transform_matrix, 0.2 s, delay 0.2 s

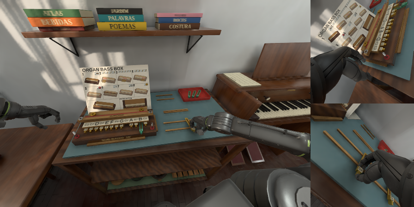R 362 -377 37, 4 -1 -100, 99 -16 4, 19, tips 13 23 104, 20 55 105, 6 55 105, -8 34 53, -17 33 48. L 592 272 152, 0 0 -100, -60 80 0, 32, tips 12 -17 104, 20 -62 105, 5 -61 105, -8 -34 55, -18 -32 50. Base. Head -24 40. Camera 129 -34 520, 70 -31 -64, -41 -91 0
right matrix: 0.162 0.986 0.044 0.362 0.987 -0.162 -0.006 -0.377 0.001 0.045 -0.999 0.037; gripper: 0.019; thumb: 0.013 0.023 0.104; index: 0.020 0.055 0.105; middle: 0.006 0.055 0.105; ring: -0.008 0.034 0.053; little: -0.017 0.033 0.048
left matrix: -0.803 -0.596 0.002 0.592 -0.596 0.803 0.000 0.272 -0.001 -0.001 -1.000 0.152; gripper: 0.032; thumb: 0.012 -0.017 0.104; index: 0.020 -0.062 0.105; middle: 0.005 -0.061 0.105; ring: -0.008 -0.034 0.055; little: -0.018 -0.032 0.050
base: 0.000 0.000 0.000
head: -0.418 0.697

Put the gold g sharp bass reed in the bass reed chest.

right matrix: 0.163 0.986 0.034 0.361 0.987 -0.163 -0.005 -0.378 0.000 0.034 -0.999 0.064; gripper: 0.004; thumb: 0.014 0.041 0.098; index: 0.019 0.048 0.103; middle: 0.005 0.048 0.102; ring: -0.008 0.034 0.051; little: -0.017 0.033 0.046
left matrix: -0.803 -0.596 0.001 0.593 -0.596 0.803 0.000 0.271 -0.001 -0.001 -1.000 0.152; middle: 0.005 -0.060 0.105; little: -0.017 -0.032 0.049
head: -0.416 0.697
